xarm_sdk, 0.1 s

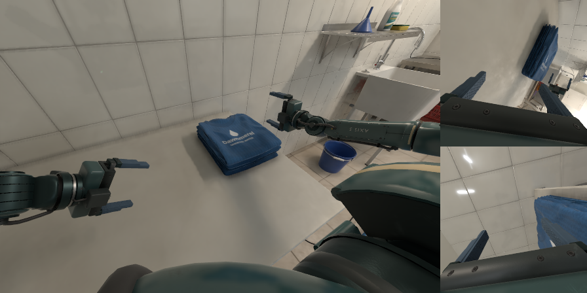R 542 -517 996, 99 2 -12, -12 0 -99, 110. L 437 40 949, 26 -72 -64, 21 -61 77, 110. Base. Head -28 40. Camera 104 -40 1298, 68 -36 -64, -47 -88 0
right.set_servo_cartesian([541.8, -517.0, 995.8, -96.8, 0.1, -89.1])
right.set_gripper_position(848)
left.set_servo_cartesian([437.3, 40.4, 949.2, 130.0, -0.1, 19.5])
left.set_gripper_position(850)
base.move(0.0, 0.0, 0.0)
head.move(-28.0, 40.0)

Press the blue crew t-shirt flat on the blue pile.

right.set_servo_cartesian([543.4, -518.3, 997.8, -97.0, -0.3, -89.1])
left.set_servo_cartesian([437.3, 40.4, 949.1, 129.9, 0.0, 19.6])
base.move(-0.1, 0.1, 0.0)
